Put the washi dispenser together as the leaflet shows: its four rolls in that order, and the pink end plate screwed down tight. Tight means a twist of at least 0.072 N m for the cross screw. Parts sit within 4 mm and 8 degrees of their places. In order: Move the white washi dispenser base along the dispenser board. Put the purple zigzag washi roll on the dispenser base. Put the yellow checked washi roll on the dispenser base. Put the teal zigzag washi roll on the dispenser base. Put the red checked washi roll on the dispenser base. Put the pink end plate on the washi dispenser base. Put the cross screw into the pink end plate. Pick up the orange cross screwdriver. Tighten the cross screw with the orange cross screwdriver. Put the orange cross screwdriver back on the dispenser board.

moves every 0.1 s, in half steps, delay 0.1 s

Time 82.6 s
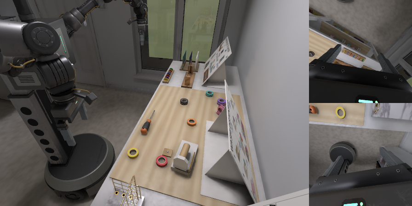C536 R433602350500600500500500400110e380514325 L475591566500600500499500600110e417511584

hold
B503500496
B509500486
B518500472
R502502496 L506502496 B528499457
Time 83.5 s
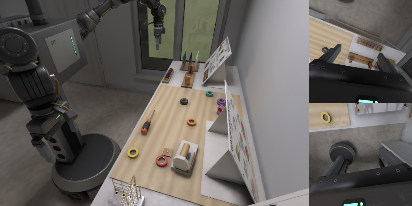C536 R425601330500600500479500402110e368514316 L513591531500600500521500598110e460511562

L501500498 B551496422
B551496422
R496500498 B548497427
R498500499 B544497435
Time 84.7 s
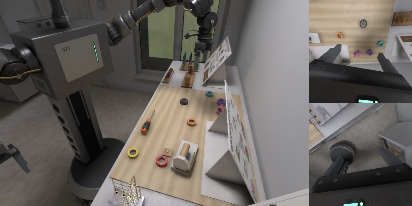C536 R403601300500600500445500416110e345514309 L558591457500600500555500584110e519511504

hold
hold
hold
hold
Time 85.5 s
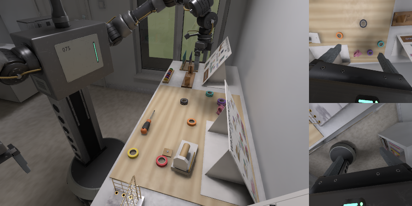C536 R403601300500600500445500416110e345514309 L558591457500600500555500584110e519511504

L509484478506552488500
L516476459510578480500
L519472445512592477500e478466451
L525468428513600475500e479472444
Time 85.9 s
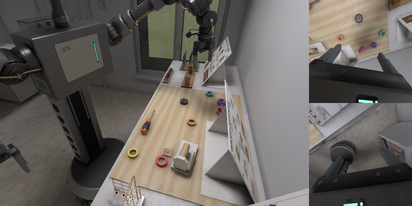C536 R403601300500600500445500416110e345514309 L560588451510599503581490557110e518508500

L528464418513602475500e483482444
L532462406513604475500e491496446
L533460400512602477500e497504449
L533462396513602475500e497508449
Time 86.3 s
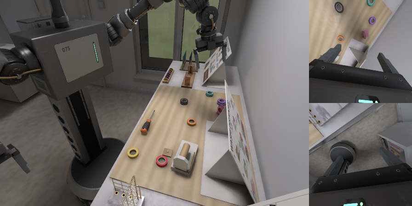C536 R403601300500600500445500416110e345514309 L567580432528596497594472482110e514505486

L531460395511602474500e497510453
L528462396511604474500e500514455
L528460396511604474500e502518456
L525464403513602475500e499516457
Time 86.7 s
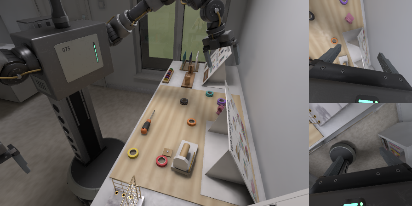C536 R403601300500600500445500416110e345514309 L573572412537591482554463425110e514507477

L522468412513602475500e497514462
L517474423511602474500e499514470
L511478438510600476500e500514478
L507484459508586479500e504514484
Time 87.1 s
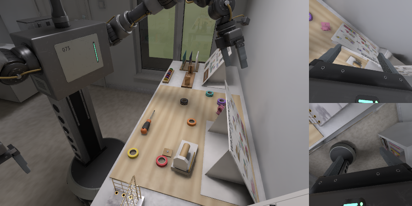C536 R403602300500600500445500416110e345514309 L576567397534588467496466406110e513510470

L505490473506568483500e504512488
L502496487503540490500
hold
hold
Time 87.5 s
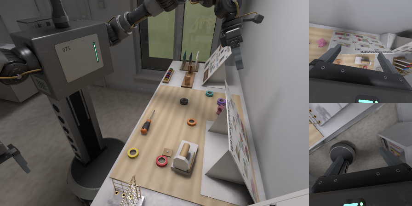C536 R403601300500600500445500416110e345514309 L577565392526587458456472415110e514512468

hold
hold
hold
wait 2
R503504504502500496500
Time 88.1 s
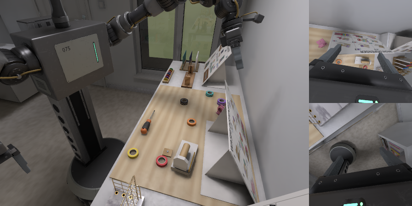C536 R403601300500600500445500416110e345514309 L577565392527587458456472415110e514512468

R508512511506500492500
R513520518511502488500e477542484
R517526524515504483500e468562479 L500500500
R520532531521506477500e455580479
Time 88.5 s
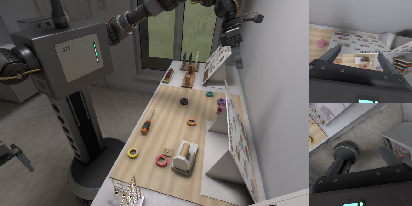C536 R405604303506600505445507417110e343517308 L577565393527587458457472415110e514512468

R525534535523506472500e448594483
R526530538525508468500e441606488
R523526539526512466500e439618496
R522522536527514464500e436624506
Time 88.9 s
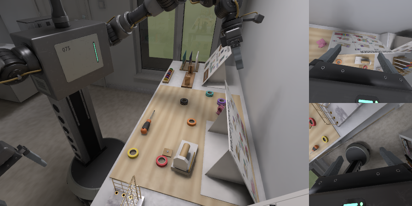C536 R410611310528594522444534424110e330541304 L577565392527587458457472415110e514512468

R519518532527516464500
R514512525526518466500
R510506521523520467500e438616538
R503504515520522470500e444612544
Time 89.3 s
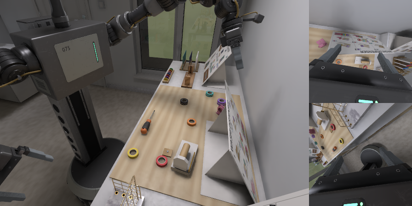C536 R413613316551579532447559439110e318564308 L577565392527587458457472415110e514512468

R499504511518522473500e450594546
R497500505514518476500
R495500502512516481500
R495500502509512487500
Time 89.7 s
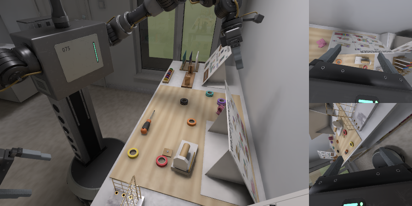C536 R413614317566567533450572452110e311577315 L577565392527587458456472415110e514512468

R497500501506508492500
hold
hold
L472510502501486507500
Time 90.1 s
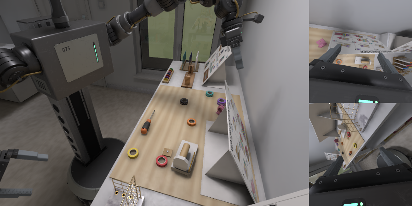C536 R412614317571563532452576457110e308585319 L577565392527587458457472414110e514512468

L443522502502470519500
L415544495501452530500
L407566484502440537460
L406588473501438538460
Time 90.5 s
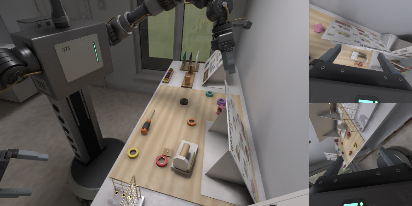C536 R412614317571563532452576457110e308585319 L566571392524590464482468407110e514511470

L415594468502442537460
L420600464501446534460
L424598464499450533460
L430600462500450531469
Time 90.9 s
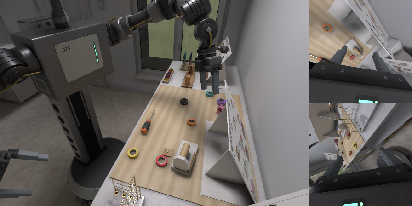C536 R412614317571563532452576457110e308585319 L549590385514595471526469409071e517520464

L435602460500450531500
L439606456502448532500
L445608454501448534500e495580448
L455608452500442536500e489582447
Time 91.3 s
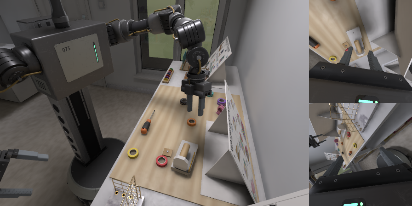C536 R412614317571563532452576457110e308585319 L536610377503597475562478424046e518535455

L464606452499440538500
L479592458499446533500
L495570466499458524500
L501540480499474515500
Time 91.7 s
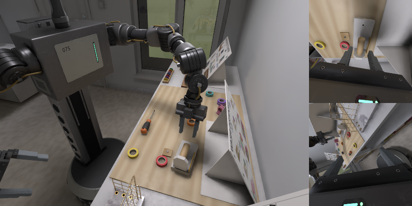C536 R412614317571563532452576457110e308585319 L531631367489596473590498456046e514554443

hold
hold
hold
hold
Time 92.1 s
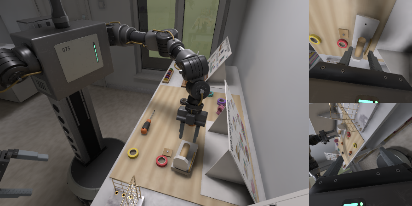C536 R412614317571563532452576457110e308585319 L531633366487595472592500460046e513556441

hold
L500500500
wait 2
L495520488500502500500
L489540477500504500500
L487554473
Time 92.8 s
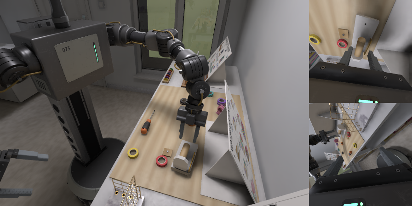C536 R412614317571563532452576457110e308585319 L531634366488595471592500460046e513557441

L489550477
L491546482
L493540487
L497526492
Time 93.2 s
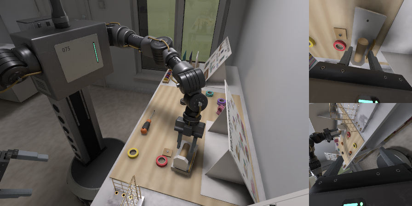C536 R412614317571563532452576457110e308585319 L528645361487595472591500459046e505565432

L499512497
hold
L499500502500500500469
hold
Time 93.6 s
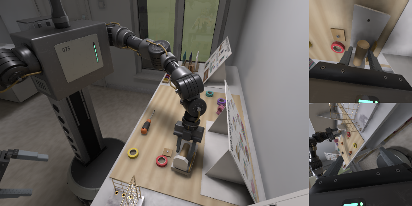C536 R412614317571563532452576457110e308585319 L528647360487595472591500459046e505566432

hold
hold
hold
hold
L500470504
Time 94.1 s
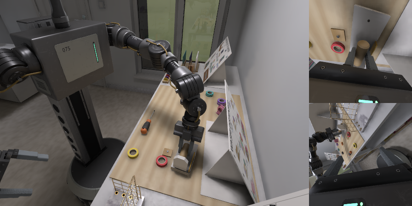C536 R412614317571563532452576457110e308585319 L528647360487595472591500459029e505566432

L498442513500498500500
L497414532500488500500
L493404555500478500500
L492412577498470499500e583458616
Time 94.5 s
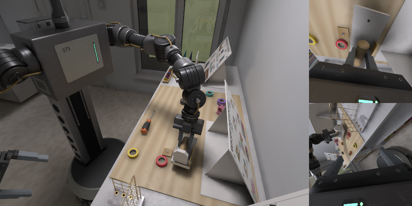C536 R412614317571563532452576457110e308585319 L527635365490595472594500466029e514558442

R498498504 L491432589497466501500e572468619
L487460601497464501500e559476618
L482478605499464502500e549488615
L482500607499464502500e540504608
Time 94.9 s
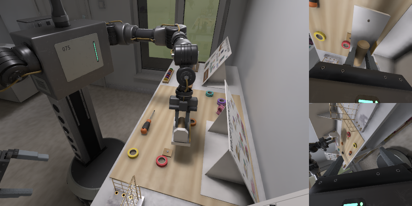C536 R412614317571563532452576457110e307584319 L525626381497595469599499486029e524554460

L484520602499464502500e529520593
L487546592500462500500e523534579
L489564575502464501500e512546556
L492570552501470503500e506550537
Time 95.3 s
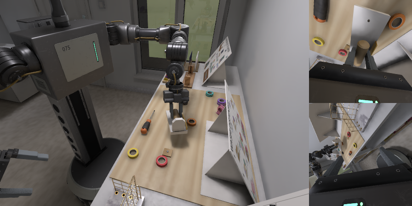C536 R412614317571563532452576457110e307585319 L522635402505595469599499515029e531560481

L495560527499480502500e502540519
L498536513500490500500e501522507
Le500506500
L498492499
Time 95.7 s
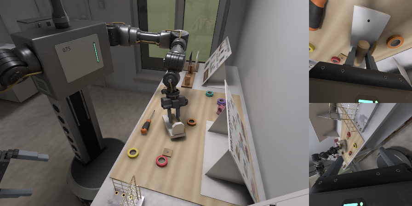C536 R412614317571563532452576457110e307585319 L521644406507595470597500524029e531566484

hold
hold
hold
L500504500498500499500
L500514500
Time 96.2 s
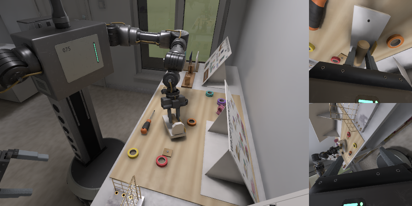C536 R412614317571563532452576457110e308585319 L521644405507595470597500524029e531566483

L499518502
L497512501
L497504501
hold
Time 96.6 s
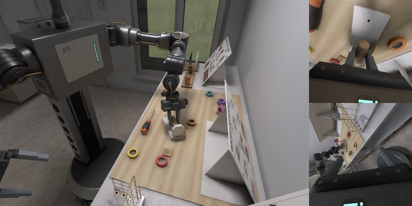C536 R412614317571563532452576457110e308585319 L521647405507595470597500524029e531569484

hold
hold
L498504499500500500517
hold
hold
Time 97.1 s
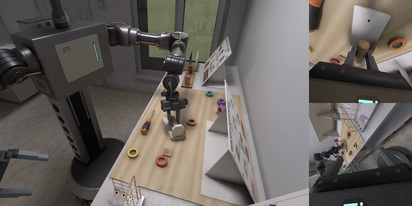C536 R412614317571563532452576457110e308585319 L521648405507595470597500524045e531569483

L502500501
hold
hold
hold
L497474510
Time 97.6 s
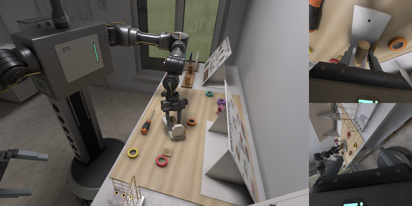C536 R412614317571563532452576457110e308585319 L521648405508595470597500524046e531569483

L497448519501502498500
Re499500502 L508432533507512495500e505436516
L524438546517526488500e504416511
L552452560529546479500e497400501
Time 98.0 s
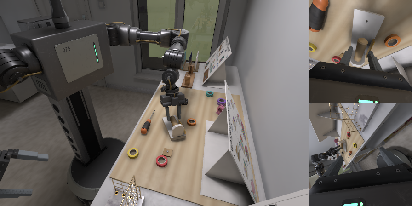C536 R412614317571563532452576457110e308585319 L521640408508595471598498521046e531563486

L576470572537558472520e493408496
L594486579540562469500e489416499
L602490578537558472500e492440507
L605496580533554474500e495464518
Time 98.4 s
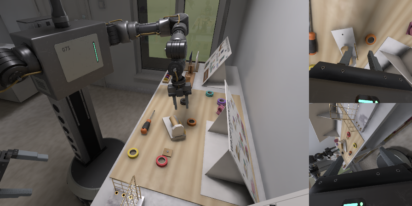C536 R412614317571563532452576457110e308585319 L534633421517598488597481484047e531545486

L605500580531550475500e500484527
L607504577531548475500e502494528
L608506575531548475500e504508531
L607510572531548475500e505514534
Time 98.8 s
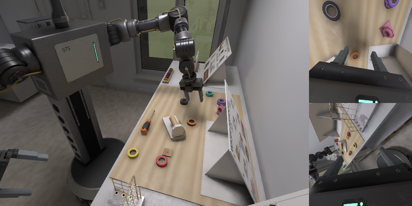C536 R412614317571563532452576457110e308585319 L557633439533594502578474443066e530541493

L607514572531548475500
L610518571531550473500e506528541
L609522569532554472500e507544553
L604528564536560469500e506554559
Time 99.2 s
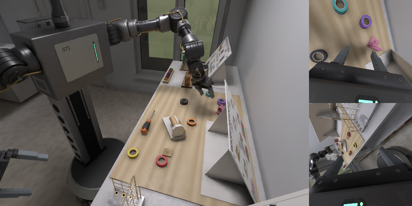C536 R412614317571563532452576457110e308585319 L578636453550587507550478416066e531546501

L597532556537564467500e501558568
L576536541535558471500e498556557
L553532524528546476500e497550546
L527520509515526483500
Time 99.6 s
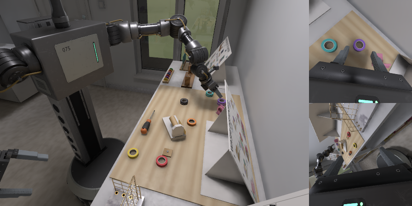C536 R412614317571563532452576457110e308585319 L596642463567574503510496401066e531556511

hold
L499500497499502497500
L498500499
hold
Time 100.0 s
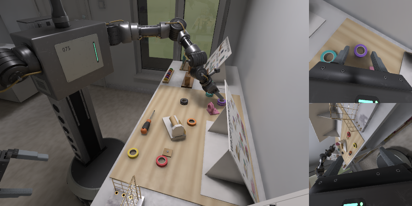C536 R412614317571563532452576457110e308585319 L598643464571571501502500400066e531558513

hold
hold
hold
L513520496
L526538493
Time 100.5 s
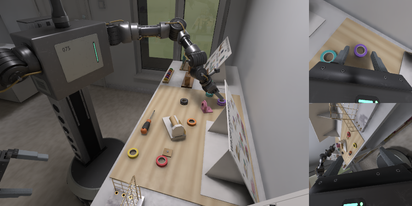C536 R412614317571563532452576457110e308585319 L598644464571571501502500400066e531558512

L526548493
L518542496
L509538500
L506534501
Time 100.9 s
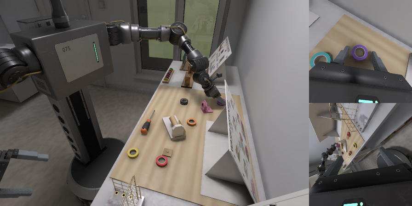C536 R412614317571563532452576457110e308585319 L602652463571571501502500400066e532565508

L504522500
L500510500
hold
L499498502500500500477
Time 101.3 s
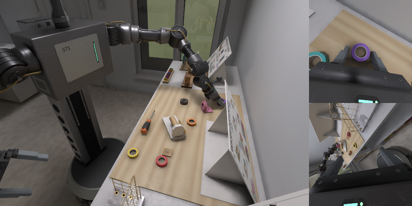C536 R412614317571563532452576457110e308585319 L603656463571571501502500400066e532567507

hold
hold
L500500500
hold
